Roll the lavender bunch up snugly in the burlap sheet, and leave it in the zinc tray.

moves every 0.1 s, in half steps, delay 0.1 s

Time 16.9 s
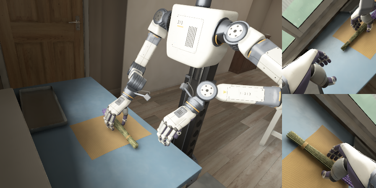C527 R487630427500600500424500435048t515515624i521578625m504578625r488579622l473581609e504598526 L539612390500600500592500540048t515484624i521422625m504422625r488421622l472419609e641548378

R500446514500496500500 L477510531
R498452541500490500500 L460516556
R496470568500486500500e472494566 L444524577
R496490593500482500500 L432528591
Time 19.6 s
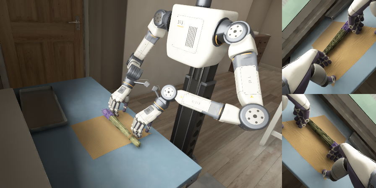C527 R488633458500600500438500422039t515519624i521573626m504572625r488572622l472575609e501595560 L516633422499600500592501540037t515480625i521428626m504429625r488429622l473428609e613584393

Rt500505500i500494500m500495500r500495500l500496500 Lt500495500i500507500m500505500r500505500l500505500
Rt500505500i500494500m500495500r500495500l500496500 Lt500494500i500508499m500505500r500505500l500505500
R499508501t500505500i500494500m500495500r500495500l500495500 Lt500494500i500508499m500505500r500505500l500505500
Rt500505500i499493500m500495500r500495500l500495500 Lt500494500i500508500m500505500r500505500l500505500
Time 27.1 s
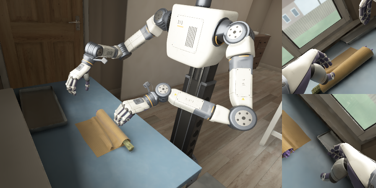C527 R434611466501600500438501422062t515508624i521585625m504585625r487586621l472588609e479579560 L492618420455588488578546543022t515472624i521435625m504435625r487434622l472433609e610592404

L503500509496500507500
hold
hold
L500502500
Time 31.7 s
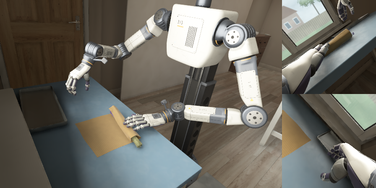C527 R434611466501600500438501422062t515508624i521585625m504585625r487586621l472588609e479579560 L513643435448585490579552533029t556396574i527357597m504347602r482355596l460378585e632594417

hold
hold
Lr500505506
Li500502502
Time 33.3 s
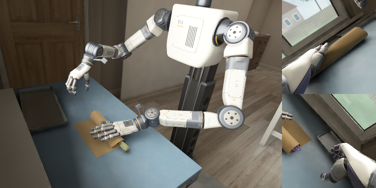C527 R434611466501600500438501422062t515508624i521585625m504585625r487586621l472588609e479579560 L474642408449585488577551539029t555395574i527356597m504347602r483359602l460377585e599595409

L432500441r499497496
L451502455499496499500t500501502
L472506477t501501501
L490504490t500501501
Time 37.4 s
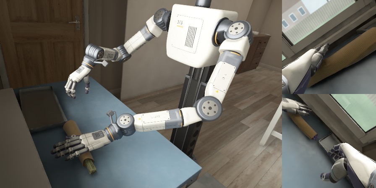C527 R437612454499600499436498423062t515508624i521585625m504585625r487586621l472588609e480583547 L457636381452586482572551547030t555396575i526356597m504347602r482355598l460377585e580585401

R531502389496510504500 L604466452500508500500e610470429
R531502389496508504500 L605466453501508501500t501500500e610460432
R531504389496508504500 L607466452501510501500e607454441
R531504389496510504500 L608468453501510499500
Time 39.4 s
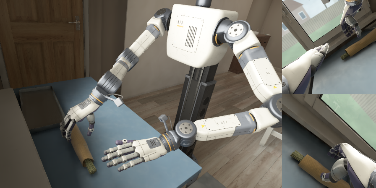C527 R456616384490599492422487438058t515511624i521584625m504584625r487584621l473586610e491570487 L501621361450586488577551538030t555396574i526356597m504347602r482355598l460377585e623567381

R507558499500502500500t500499500m500499500e496490493
R506566500500502500500i500501500e502492490
R503558500t500505500i500494500m500494500r500494500l500495500e503492489
R500542500t500512500i500488500m500488500r500488500l500489500e504494490
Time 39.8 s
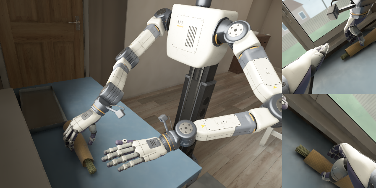C527 R457628384489599492422486439054t515512624i521581625m504582625r487582621l472584610e491568485 L501621361450586488577551538030t555396574i526356597m504347602r482355598l460377585e623567381

R500526500i500488500m500488500r500488500l500490500e502494493
Rt500511500i500489500m500488500r500488500l500490500
Ri500494500m500495500r500495500l500496500
Rt500499500i500496500m500494500r500495500l500496500
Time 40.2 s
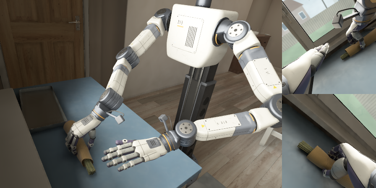C527 R457631384489599492422486439036t515520625i521571626m504571626r487569622l472572610e491567484 L501621361450586488577551538030t555396574i526356597m504347602r482355598l460377585e623567381

Rt500507499i500494499m500497499r500493500l500493500
Rt501514497i500491498m500495498
Rt501522495i500489497m500494498
Rt501522495i500489497r501495498
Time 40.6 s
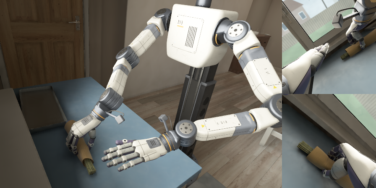C527 R457631384489599492422486439035t515519625i521569626m504569626r487567623l472565610e491567484 L501621361450586488577551538030t555396574i526356597m504347602r482355598l460377585e623567381

hold
R500504500
R500504500r501496499
hold
R500498500
R500486500e486488503
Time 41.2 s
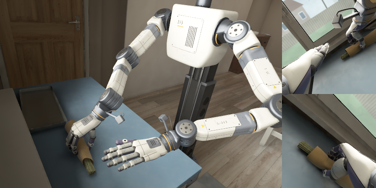C527 R457631384489599492422486439035t516519625i521570626m504569626r488567622l472565610e491567484 L501621361450586488577551538030t555396574i526356597m504347602r482355598l460377585e623567381

R497466503e467476509
R490442507e455468516
R476436521e451478530
R454442539e446486547
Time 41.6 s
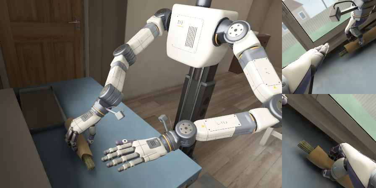C527 R455622386489599492422486439035t516519625i521570626m504569626r488567622l472565610e483563487 L501621361450586488577551538030t555396574i526356597m504347602r482355598l460377585e623567381

R434460558
R418476571
R410490577
R407498579
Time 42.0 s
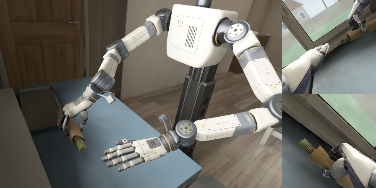C527 R443616397489599492422486440035t516520625i521570626m504569626r488567622l472565610e473562501 L501621361450586488577551538030t555396574i526356597m504347602r482355598l460377585e623567381

R408500581e458490572
R410500579500498500500e461486569
R407500579e464484566
R407502579
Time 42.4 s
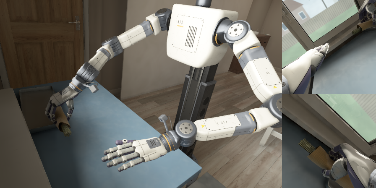C527 R425616412489599492422486439035t516520625i521570626m504569626r488567622l472565610e465560514 L501621361450586488577551538030t555396574i526356597m504347602r482355598l460377585e623567381

R407500579
R410500579
R411502578500498500500
R410504579
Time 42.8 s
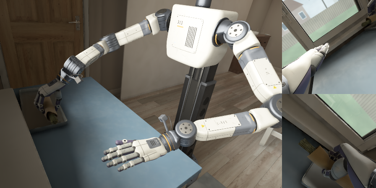C527 R407616428489599492422486439035t516520625i521570626m504569626r488567622l472565610e461558525 L501621361450586488577551538030t555396574i526356597m504347602r482355598l460377585e623567381

R416508574e487484527
R423514567e490484518
R438516554
R456512538
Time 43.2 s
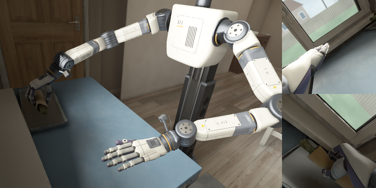C527 R390619443490599491423487438035t516520625i521570626m504569626r488567622l472565610e459555529 L501621361450586488577551538030t555396574i526356597m504347602r482355598l460377585e623567381

R474508522
hold
hold
hold
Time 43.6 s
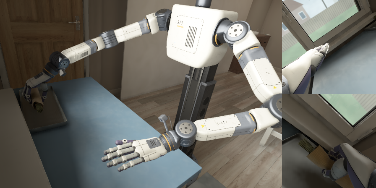C527 R386620447490599491423486438035t516520625i521570626m504569626r488567622l472565610e459555529 L501621361450586488577551538030t555396574i526356597m504347602r482355598l460377585e623567381

R500500500
R500502500
R499508501
R500518503
R503530506
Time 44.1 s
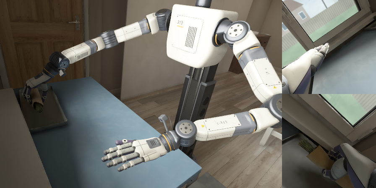C527 R386621447489599491423486438035t516520625i521570626m504569626r488567622l472565610e459556529 L501621361450586488577551538030t555396574i526356597m504347602r482355598l460377585e623567381

R506536509
R508534509
R511528511
R510520507
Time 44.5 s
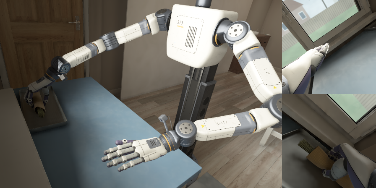C527 R387628448489599492423487438035t516520625i521570626m504569626r488567622l472565610e461559529 L501621361450586488577551538030t555396574i526356597m504347602r482355598l460377585e623567381

R507514507
R504510501t500512498i499496499m500501499r500503500l499506501
Rt499496500i499510500m500513500r500515500l499515501
Rt499485500i500519500m500516500r500522499l499522500
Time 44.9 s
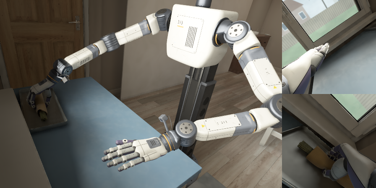C527 R388629449489599491423486438036t516520625i521571626m504571625r488570622l472569610e461560530 L502621361450586488577551538030t555396574i526356597m504347602r482355598l460377585e623567381

Rt500481500i500519500m500517500r500517499l500519498
Rt500487499i500511499r500509499l502511497
Rr500503500l501505498
hold
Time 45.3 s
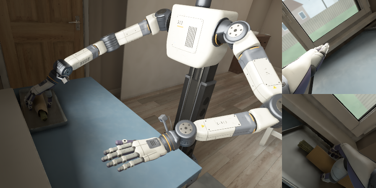C527 R388630449489599492423486438071t515504624i521590625m504589625r488590621l473590609e461560530 L501621361450586488577551538030t555396574i526356597m504347602r482355598l460377585e623567381

R500500500
hold
hold
R500488500
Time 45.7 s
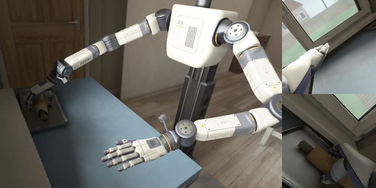C527 R388630449489599492423486438072t515503624i521591625m504590625r488591622l473590609e461560530 L501621361450586488577551538030t555396574i526356597m504347602r482355598l460377585e623567381

R501474501
R504450504
R511436511
R528426523e485470568
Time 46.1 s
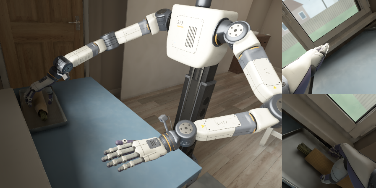C527 R389622450489599491423486438072t515503624i521591625m504590625r488591622l473590609e459557535 L501621361450586488577551538030t555396574i526356597m504347602r482355598l460377585e623567381

R546428536
R563432550
R571436556
R573442558
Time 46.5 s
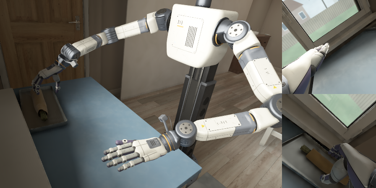C527 R400608459489599491423486438072t515503624i521591625m504590625r488591622l473590609e459552553 L501621361450586488577551538030t555396574i526356597m504347602r482355598l460377585e623567381

R567446552
R553460540
R536474526
R518488513
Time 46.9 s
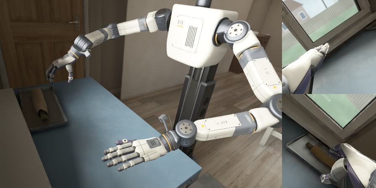C527 R411599467489599491423486438072t515503624i521591625m504590625r488591622l473590609e461548566 L501621361450586488577551538030t555396574i526356597m504347602r482355598l460377585e623567381

hold
hold
hold
hold
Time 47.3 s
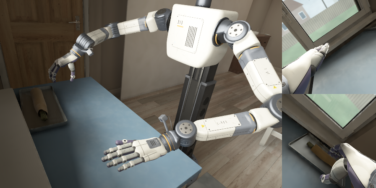C527 R412599468489599492423486438072t515503624i521591625m504590625r488591622l473590609e461548567 L501621361450586488577551538030t555396574i526356597m504347602r482355598l460377585e623567381

hold
hold
hold
hold
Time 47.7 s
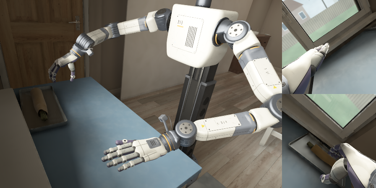C527 R412599468489599492423486438072t515503624i521591625m504590625r488591622l473590609e461548567 L501621361450586488577551538030t555396574i526356597m504347602r482355598l460377585e623567381

hold
hold
hold
hold
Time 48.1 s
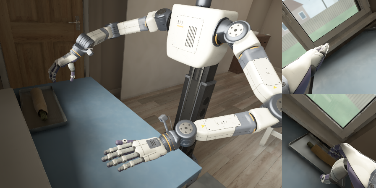C527 R412599468489599492423486438072t515503624i521591625m504590625r488591622l473590609e461548567 L501621361450586488577551538030t555396574i526356597m504347602r482355598l460377585e623567381

done
